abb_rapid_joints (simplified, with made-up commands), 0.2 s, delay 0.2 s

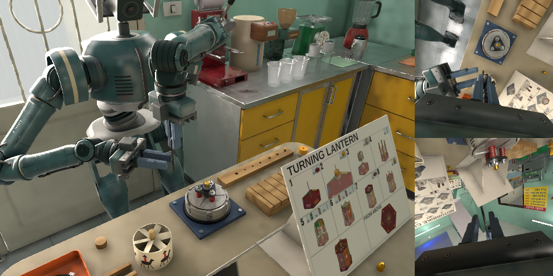R joints 14 49 -26 131 -156 22 -153, 478 -118 1013, 78 63 0, -63 78 -1, 22. L joints 118 -13 -109 48 -54 92 157, 494 -97 1068, 0 1 -100, 98 17 0, 5. Torso joints 348. Base. Camera 1049 -415 1456, -69 52 -51, 60 80 1
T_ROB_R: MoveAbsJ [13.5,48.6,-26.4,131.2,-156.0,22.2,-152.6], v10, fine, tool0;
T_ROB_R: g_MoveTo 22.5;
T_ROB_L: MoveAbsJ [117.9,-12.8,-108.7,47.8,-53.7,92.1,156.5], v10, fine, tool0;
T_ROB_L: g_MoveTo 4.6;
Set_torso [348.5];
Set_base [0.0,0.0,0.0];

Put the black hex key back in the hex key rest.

T_ROB_R: MoveAbsJ [17.8,45.4,-29.5,128.3,-156.1,23.7,-153.7], v100, fine, tool0;
T_ROB_R: g_MoveTo 0.5;
T_ROB_L: MoveAbsJ [117.9,-12.7,-108.6,48.0,-53.7,91.9,156.5], v10, fine, tool0;
T_ROB_L: g_MoveTo 0.0;
Set_base [-0.2,0.1,0.0];
